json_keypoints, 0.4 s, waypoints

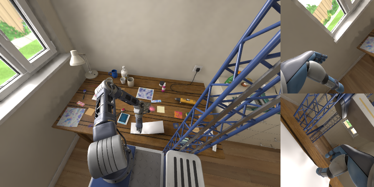R 132 -420 65, -4 20 -98, -15 97 21, 24, tips 13 13 105, 13 65 105, 5 36 62, -8 34 55. L 623 -99 596, 0 0 -100, -100 0 0, 81, tips 13 10 103, 18 -89 104, 3 -89 105, -11 -90 102. Camera 75 -77 964, 11 -63 -77, -99 -17 0
{"right": {"points": [136.3, -444.9, 182.4, 135.1, -442.0, 60.4, 128.2, -399.0, 69.6], "thumb": [13.1, 13.5, 104.6], "index": [12.7, 64.7, 105.2], "middle": [5.3, 36.3, 62.4], "ring": [-8.4, 33.7, 55.1]}, "left": {"points": [623.2, -99.5, 715.7, 572.7, -99.4, 595.7, 673.3, -99.5, 595.6], "thumb": [12.6, 10.3, 103.3], "index": [17.8, -89.0, 104.3], "middle": [3.4, -89.5, 105.3], "ring": [-10.6, -90.1, 102.1]}}

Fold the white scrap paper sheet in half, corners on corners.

{"right": {"points": [41.1, -461.8, 183.1, 39.7, -456.2, 61.6, 34.5, -417.7, 69.9], "thumb": [13.2, 17.4, 104.6], "index": [12.7, 61.7, 105.2], "middle": [5.3, 37.3, 62.4], "ring": [-8.4, 33.7, 55.0]}, "left": {"points": [623.4, -99.3, 715.5, 573.0, -99.3, 595.5, 673.6, -99.3, 595.4]}}
